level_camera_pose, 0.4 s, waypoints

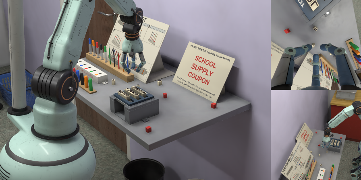R -35 728 1765, -1 99 13, -85 -8 52, 28, tips 0 -22 146, 19 11 147, -19 11 147. Base. Camera 868, -2 43 90, 100 4 0
R491682691499599513415492552028t500500500i500500500m500500500 B500500500

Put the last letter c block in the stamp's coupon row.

R493687706495600503403496475027
